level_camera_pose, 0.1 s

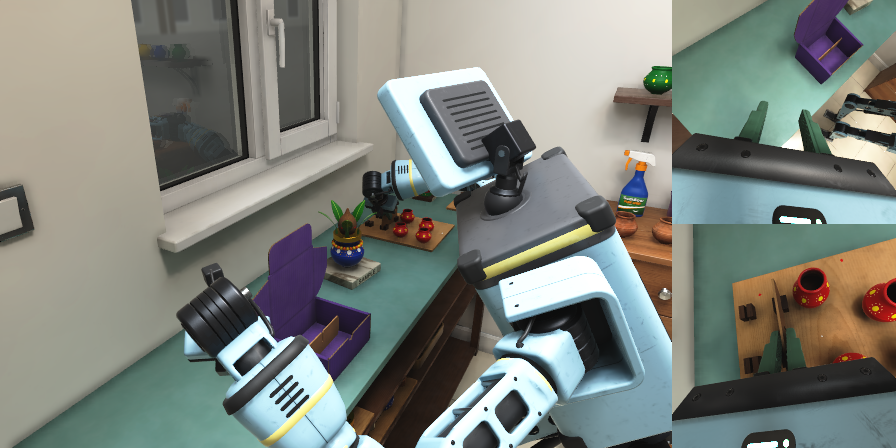R 185 698 1667, 31 76 56, 87 1 -50, 9. L -153 489 620, -7 76 64, 99 0 10, 44. Base. Camera 752, 0 40 92, 100 0 0
R546675667531576556587501450009 L462622405493576564599500510044 B500500500

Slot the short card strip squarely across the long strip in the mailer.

R546674667531576556587501450000
